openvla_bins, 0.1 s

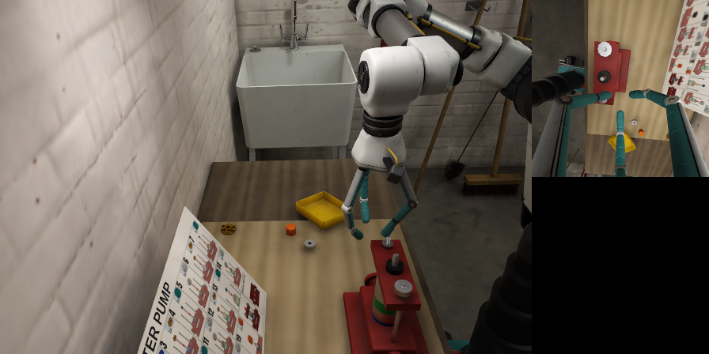R 192 92 775, 5 83 56, -90 -20 39, 40, tips 0 -26 200, 23 13 200, -23 13 199. Camera 788, -5 -83 -56

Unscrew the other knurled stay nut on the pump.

135 137 114 129 148 141 58 128 128 128 128 128 128 128 128 128
